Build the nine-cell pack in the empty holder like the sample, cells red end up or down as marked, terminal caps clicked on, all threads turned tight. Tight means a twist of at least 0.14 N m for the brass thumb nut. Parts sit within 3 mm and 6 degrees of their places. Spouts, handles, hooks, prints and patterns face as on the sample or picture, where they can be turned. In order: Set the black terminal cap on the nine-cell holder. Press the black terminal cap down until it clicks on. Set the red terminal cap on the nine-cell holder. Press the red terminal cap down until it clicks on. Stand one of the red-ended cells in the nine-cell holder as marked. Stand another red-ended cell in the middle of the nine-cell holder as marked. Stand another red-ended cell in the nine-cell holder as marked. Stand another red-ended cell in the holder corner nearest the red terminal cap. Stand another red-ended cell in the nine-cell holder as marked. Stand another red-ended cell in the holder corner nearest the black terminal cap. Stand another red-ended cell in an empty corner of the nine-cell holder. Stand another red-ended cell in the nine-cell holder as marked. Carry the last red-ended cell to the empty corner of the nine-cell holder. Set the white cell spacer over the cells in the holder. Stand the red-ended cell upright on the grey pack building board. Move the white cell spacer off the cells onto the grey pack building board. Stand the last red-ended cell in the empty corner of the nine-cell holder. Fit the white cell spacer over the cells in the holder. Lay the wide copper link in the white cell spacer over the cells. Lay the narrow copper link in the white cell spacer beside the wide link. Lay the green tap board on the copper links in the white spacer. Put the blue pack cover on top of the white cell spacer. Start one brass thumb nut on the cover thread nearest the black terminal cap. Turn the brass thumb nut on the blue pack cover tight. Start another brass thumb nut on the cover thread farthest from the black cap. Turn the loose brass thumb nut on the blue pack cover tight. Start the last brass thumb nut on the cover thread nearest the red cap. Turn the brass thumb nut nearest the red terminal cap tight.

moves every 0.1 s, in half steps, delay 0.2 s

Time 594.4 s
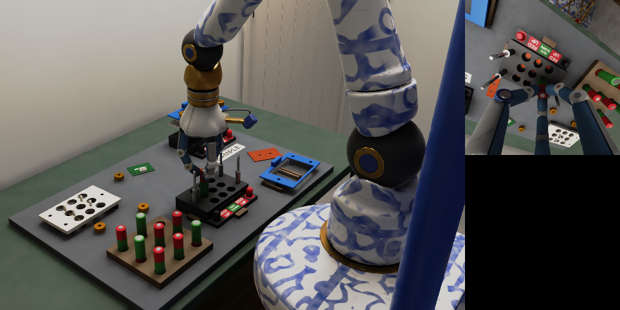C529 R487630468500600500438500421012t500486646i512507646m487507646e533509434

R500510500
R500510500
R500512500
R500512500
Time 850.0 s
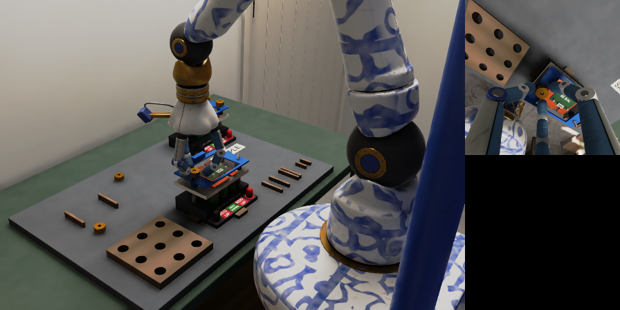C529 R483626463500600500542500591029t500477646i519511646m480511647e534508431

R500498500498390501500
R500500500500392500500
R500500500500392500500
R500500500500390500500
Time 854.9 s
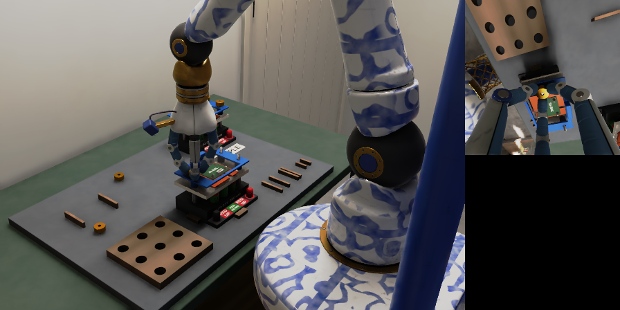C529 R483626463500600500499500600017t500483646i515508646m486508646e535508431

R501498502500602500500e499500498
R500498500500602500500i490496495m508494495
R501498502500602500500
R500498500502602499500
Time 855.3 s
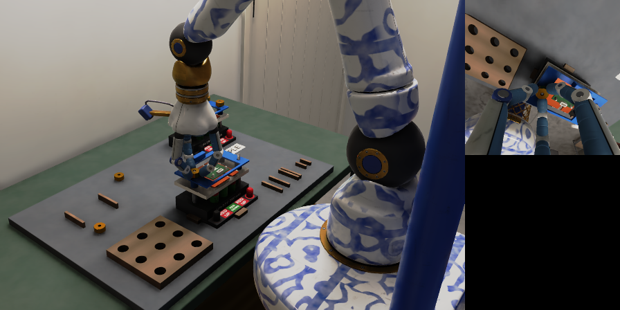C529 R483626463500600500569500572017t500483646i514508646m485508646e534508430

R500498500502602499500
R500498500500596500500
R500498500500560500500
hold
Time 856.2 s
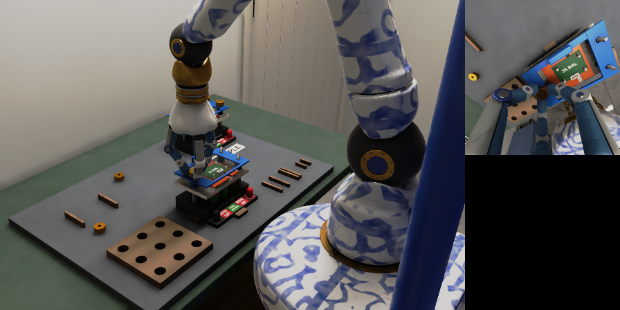C529 R483626463500600500597500477017t500484646i514509646m484508646e532508428

R500498500500490500500t500499500i501500500m499500500
R500498500500474500500t500499500i501501500m499500500
R500500500500456500500t500498500i501501500m498501500
R500500500500430500500t500498500i502501500m498501500
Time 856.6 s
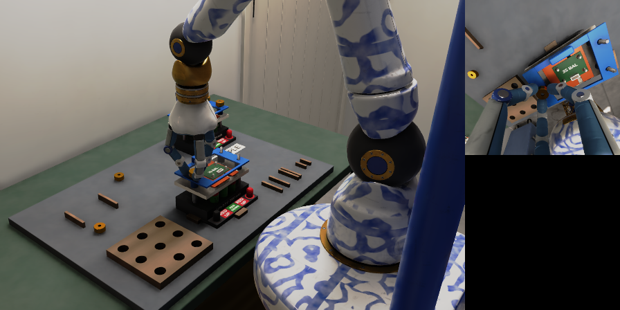C529 R483626463500600500598500483020t500483646i515509646m483509646e532508428

R502500499500404500500t500496500i503501500m497502500
R502498499500392500500t500497500
R500498500500392500500t500497500i502501500m499501500
R500500500500392500500i502501500m500501500
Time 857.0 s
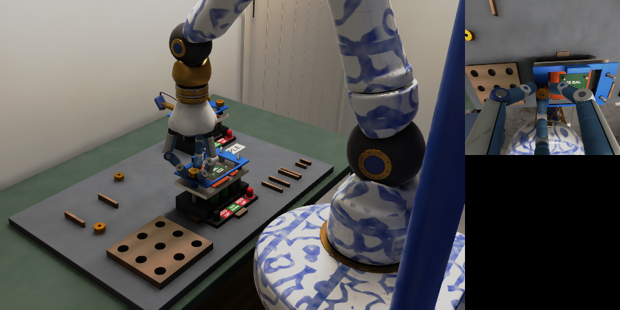C529 R483626463500600500591500541025t500480647i517510646m481510646e533508429

R501500502500390500500
R501500502498390501500t500499500m500501500
R500500500498392501500i501500500
R500500500500392500500
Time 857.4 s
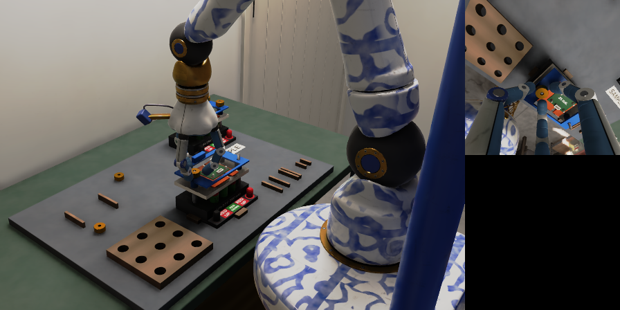C529 R483625463500600501532500595029t500478647i519511646m480511646e534508430

R500500500500392500500
R500500500500392500500
R500500500500390500500e510502515
R500498500500390500500
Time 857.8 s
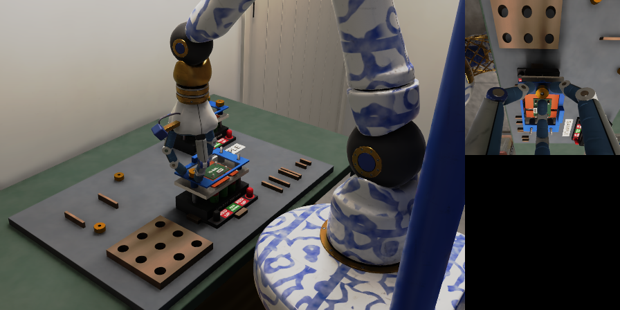C529 R483626463499600500452500588030t500477647i520511646m480511646e535508432

R501498502500392500500
R500500500500392500500
R500500500500390500500
R500500500500392500500
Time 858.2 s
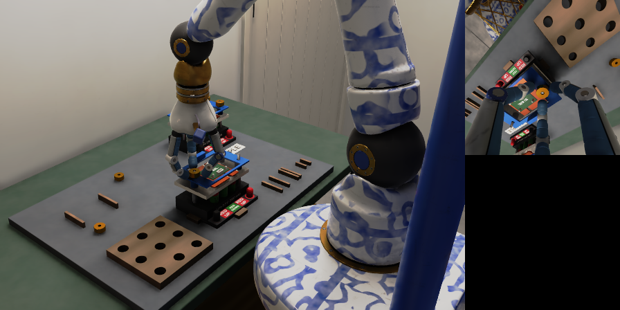C529 R483625463499600500403499524030t500477647i520511646m480511646e537509435

R500500500500392500500
R500500500500390500500
R500500500500392500500
R500500500500392500500e511504521
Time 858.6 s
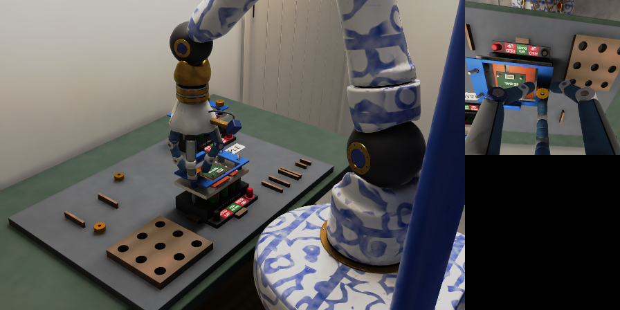C529 R483626463500600500423500436030t500477647i520511646m480511646e539509439

R500500500500390500500
R503500501500390500500
R502498499500392500500
R500498500500392500500
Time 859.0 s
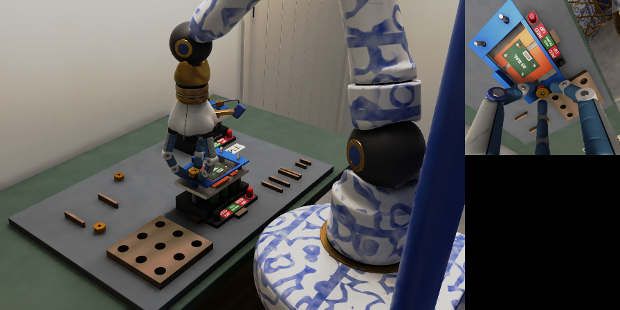C529 R483626463500600500485500401030t500477647i520511646m480511646e541510442

R498500501500398500500
R500500500500438500500
R502500499500478500500
hold
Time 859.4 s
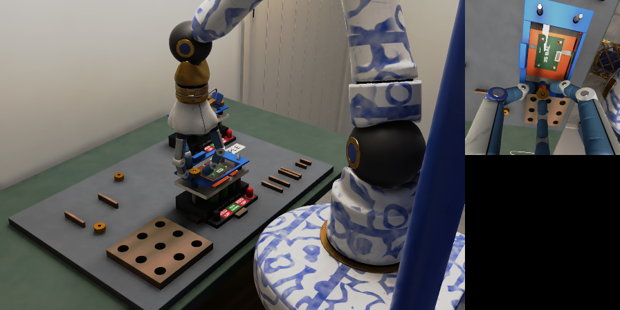C529 R483626463500600500557500418030t500477647i520511646m480511646e543511447

hold
Rt500503500i498499500m502499500
Rt500505500i496498500m504498500
R500500500
Rt500505500i496498500m504498500
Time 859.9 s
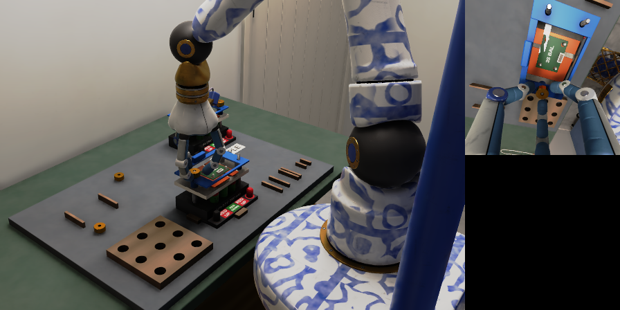C529 R483626463500600500560500420028t500478647i519511646m481511646e544511447

Rt500504500i496498500m504498500
Rt500503498i497498498m504498498
Rt500505497i493496496m508496496
Rt500505497
Rt500507498i493496497m508495496
R500500500500502500500
R500500500500506500500t500506498m507495497
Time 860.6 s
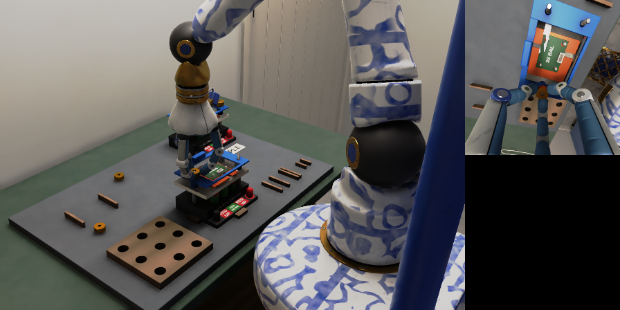C529 R483626463500600500560500420018t500483646i515508646m485509646e544511447

R500498500500518500500
R500498500500536500500
R500500500500564500500
R500500500500588500500
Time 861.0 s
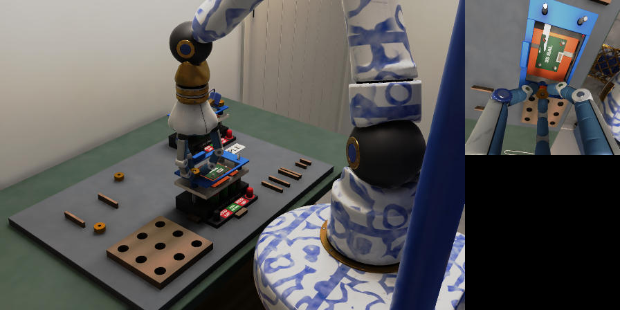C529 R483626463500600500555500416018t500483646i515508646m485509646e544511447

R500500500500600500500t500507497i492496497m508494496
R500500500500602500500i491495496m509493495
R500500500500602500500t500508496i489495495m510492494
R500500500500602500500
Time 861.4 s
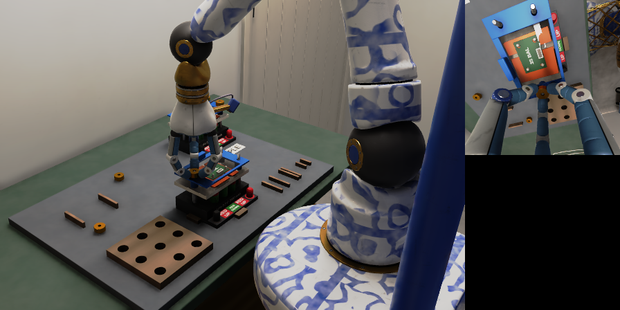C529 R483626463500600500488500401018t500483646i515508646m485509646e541510442

R501500502500602500500
R501500502500602500500
R500500500500602500500
R500500500500602500500
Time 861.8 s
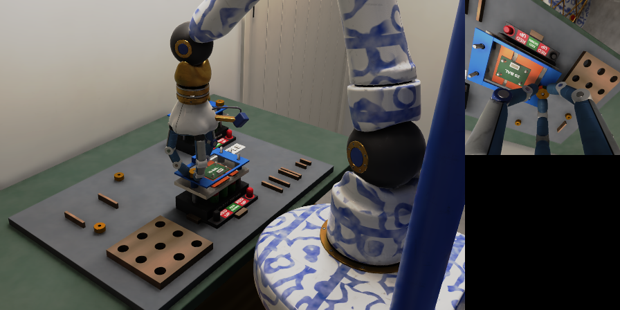C529 R483626463500600500428500430017t500484646i515508646m485509646e539509439

R500500500500602500500
R501500502500602500500t500506497i490498495m506492496
R501498502500602500500t500505498i491500496m504492497
R500498500499602498500i490501496
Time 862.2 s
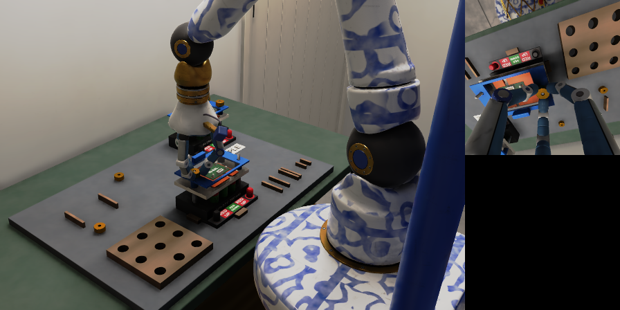C529 R483626463499600500401499510017t500484646i516507646m487510646e537509435

R500500500500604500500m502491497
R500500500500604500500t500506498i488501496m503490497
R500498500500602500500t500507497i486502495m504489496
R501500502500602500500t500508497i484503495m505487495
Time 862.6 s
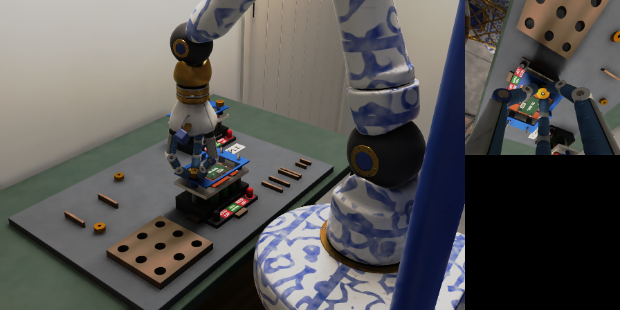C529 R483626463500600500429500570018t500484646i517506646m488511646e536508434

R501500502500604500500i484505495m507488495
R501500502500604500500t501507497m506487495
R501500502502604499500m505486495
R502500503500604500500t501507497
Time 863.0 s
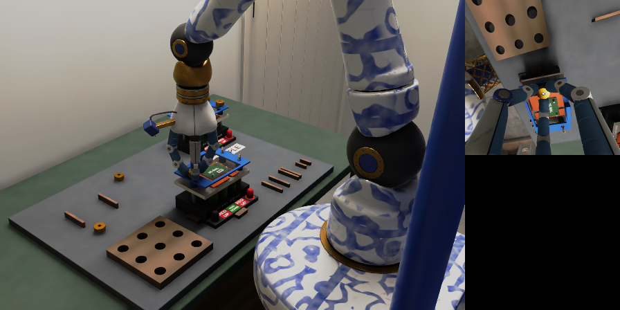C529 R483626463499600500498500600017t500484646i517504646m487511646e535508431

R504500502500604500500e499500498
R503500501500604500500
R503500501499604498500
R503500501500604500500t501509496m504488496
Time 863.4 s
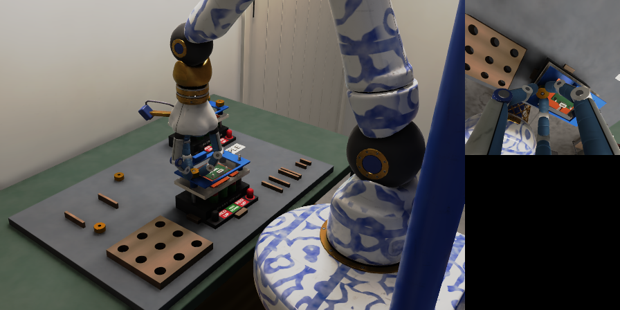C529 R483626463499600500576500565017t500483647i516504646m487509646e534508430

R503500501502604499500
R502500499500596500500
R501500502500560500500
R501500502500522500500
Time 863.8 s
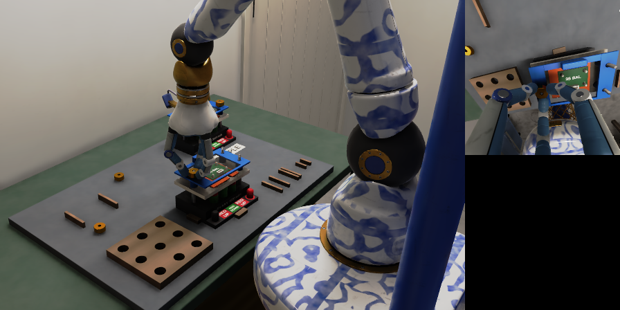C529 R483626463499600500600501504017t500482647i515507646m487509646e533508428

R500500500t501511495i491500497
hold
Rt501514493i488498495m505485494
R500500500499504498500t501520489i481493489m512481488
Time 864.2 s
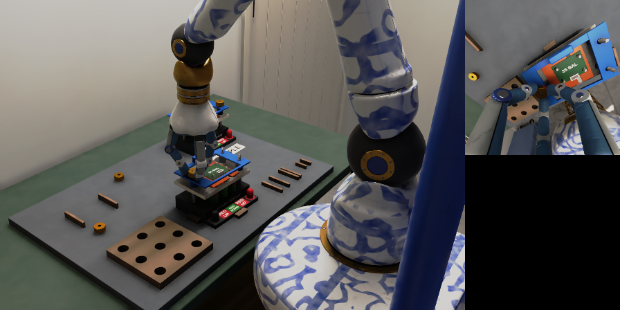C529 R483626463499600500597501477017t500482647i513509646m488510646e532508428

R500500500499510498500t501521488i479491487m514479486
R500500500500516500500t501522488m515479486
R500498500502520499500t501522488i478490486m515478486
R501498502502522499500t501521488
R501500502500522500500t501521488m515478486
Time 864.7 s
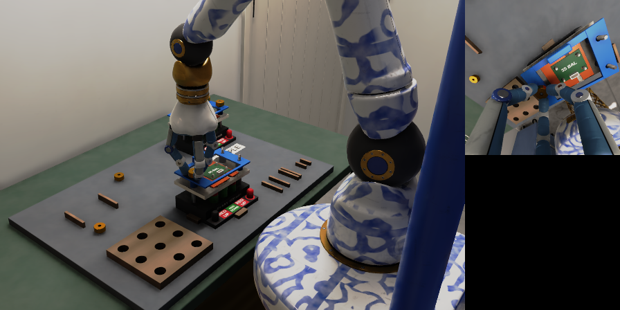C529 R483626463500600500595500469016t500483647i513508645m488510645e532508427

R501498502500514500500t501521488i477492486m514477486
R501498502500506500500
R500500500500500500500t501522488i476493486
hold
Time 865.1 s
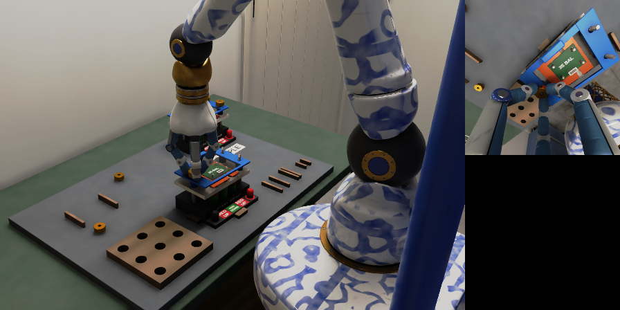C529 R483626463500600500591500459016t500482647i514507645m488509645e531508427

Rt501522488m513476486
Rt501522488
Rt501522488
Rt501517491i482493490m513484490
R501500502t500506497i493498497m504494497
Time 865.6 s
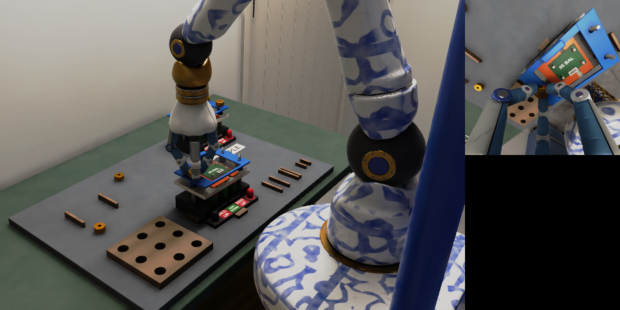C529 R483626463500600500592500460015t500483646i514507645m488508645e531508427

R502500503t500499500i501500500m500501500
R502498503t500499500i501501500m499501500
R502494503t500499500i501501500m498500500
R501478502t500498500i502502500m498500500
R498464504500496500500t500495499i505503500m495501499
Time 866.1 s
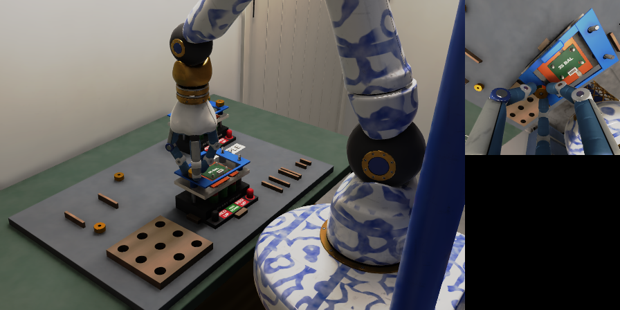C529 R483626463500600500591500459020t500480647i515507646m486510646e532508427

R476470518500472500500i505504500m494502500
R448486537500446500500t500497500i504504501
R427514550500428500500
R420536557500416500500m498501501
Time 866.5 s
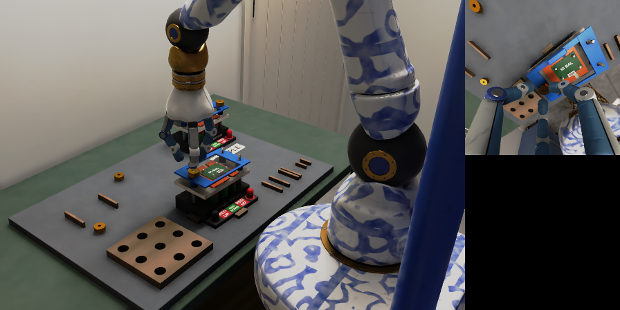C529 R478620467500600500598500479030t500475646i520511646m481512646e531509428

R417546559498410501500i501501500
R417548559499410503500
R415548560501410504500
R417548559501412502500
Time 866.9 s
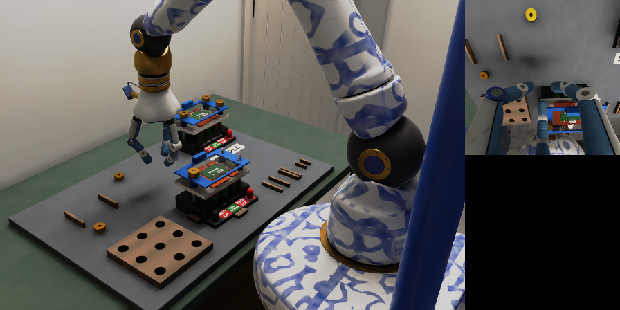C529 R462627478501600499594499535033t500475647i521512646m479512646e518517438

R422546556501416502500
R429540549501426504500
R449528536501448504500
R468518521501468502500
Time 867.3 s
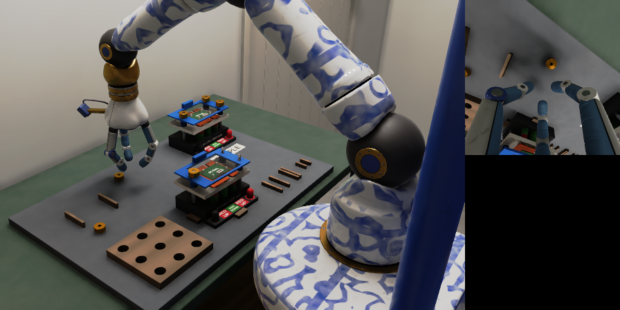C529 R445637491501600500554500584033t500475647i521513646m479512647e506533452

R483510511501482502500
R492504505501490502500e500510512
R495502503501496502500
hold
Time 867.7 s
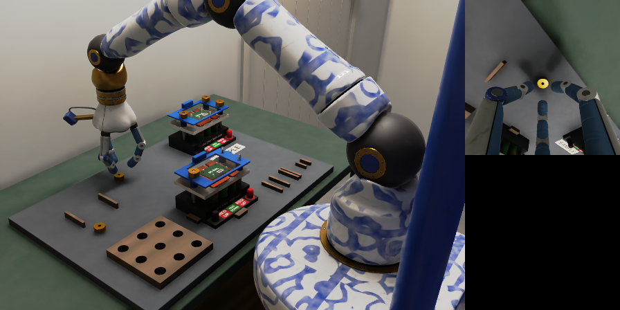C529 R438641495501600500533500595033t500475647i521513646m479512647e501543458

hold
hold
hold
R499506498500486500500
R498514497500474500500
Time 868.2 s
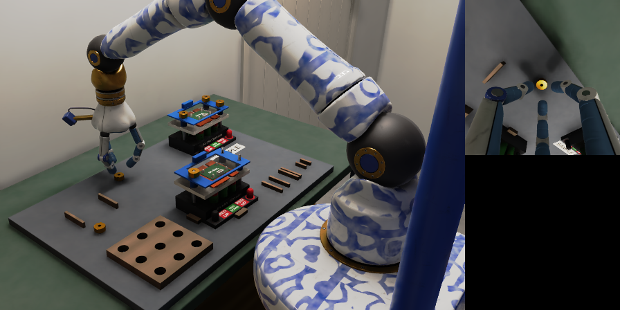C529 R438641495500600500532500595033t500475647i521513646m479512647e501543458

R499522498500476500500
R501528497500482500500
R501526497500490500500
R500516500
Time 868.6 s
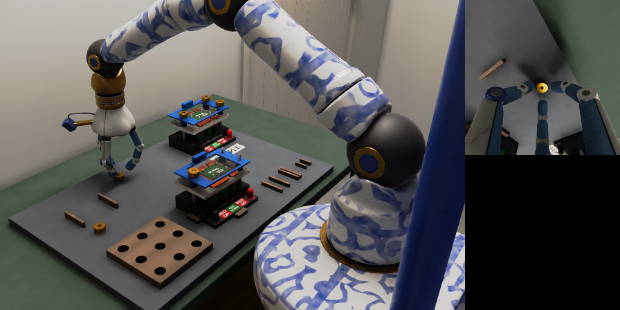C529 R438644495500600500519500598033t500475647i521513646m479512647e501544459

R500508500
hold
hold
hold
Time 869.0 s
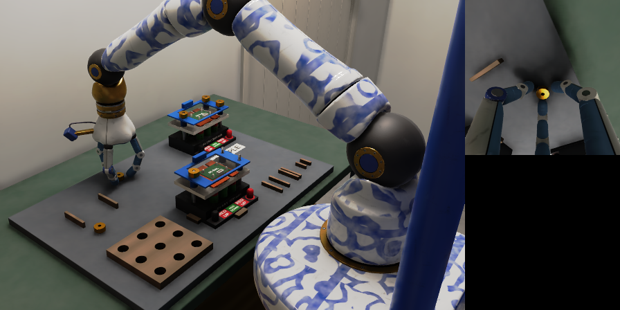C529 R438648495500600500515500599033t500475647i521513646m479512647e500546460

Rt500505500i496497500m504497500
Ri492495500
Rt500506500i496498500m504497500
Rt500506500i496498500m504498500
Ri497498500m504498500
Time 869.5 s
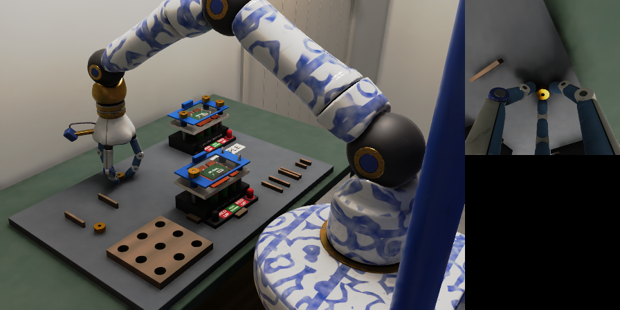C529 R438648495500600500515500599025t500479647i517510647m482510647e500546460

Rt500503499i496498499m504498499
Rt500505497i492495496m507496496
Rt500508496i489493494m511493494
Ri489494494m510494494
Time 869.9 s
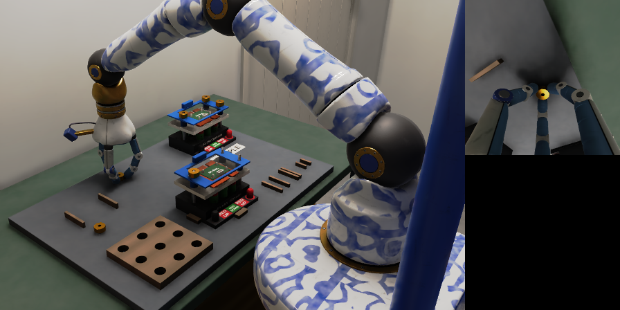C529 R438648495500600500515500599019t500483647i515509647m484509647e500546460

hold
R500496500
R500490500m509495496
R503478501500496500500
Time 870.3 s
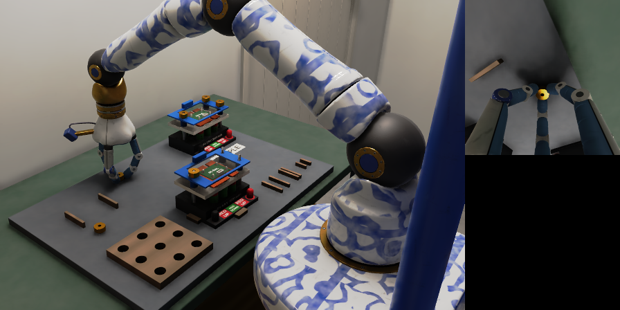C529 R438648495500600500515500599017t500484646i514508646m485508646e500546460

R507462500500488500500
R518448498498466501500
R537440495498434501500
R551442493500412500500
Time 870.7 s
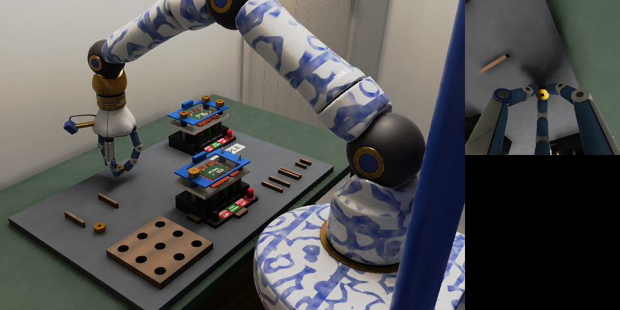C529 R439642495500600500507500600017t500484646i514508646m485509646e502544459

R556452494500402500500
R556464494499398498500
R558474493499398498500e559468514
R558478493499398498500m509494495e561472513
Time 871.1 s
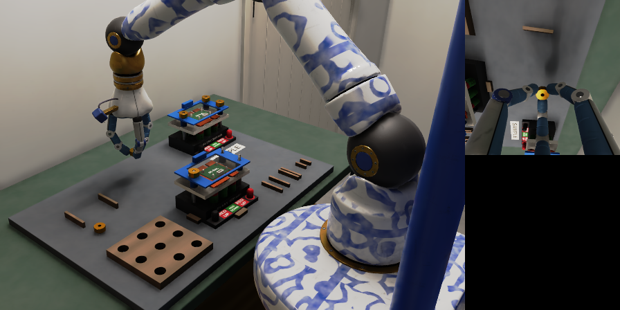C529 R450631493499600500444499583017t500484646i514508646m485509646e513533460

R558480493499396498500e559474509
R555480493499396498500e557478506
R556482494500398500500
R558482493499398498500
